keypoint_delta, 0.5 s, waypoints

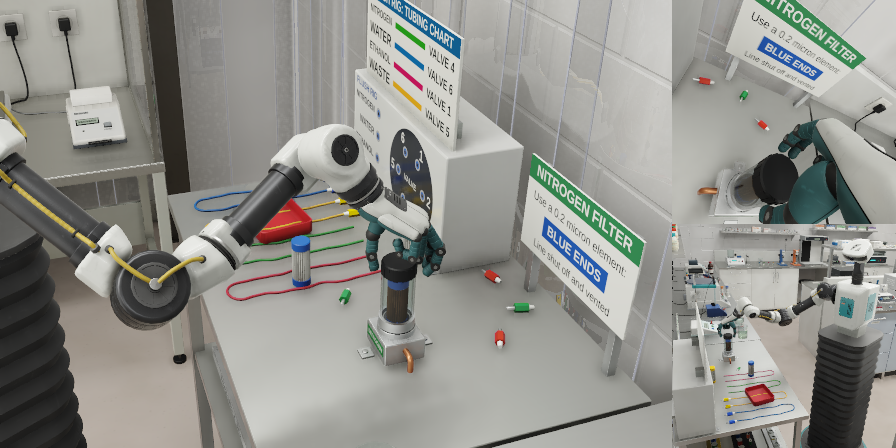R 102 701 1073, 0 100 1, 100 0 -5, 65, tips 15 7 125, 24 87 126, 6 87 126, -10 41 65, -22 39 59. Base. Camera 865, 0 51 86, 100 0 0

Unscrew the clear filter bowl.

R499501504550500566452501429t501499500i500500500m500500500r500499500l501500500 B500500500
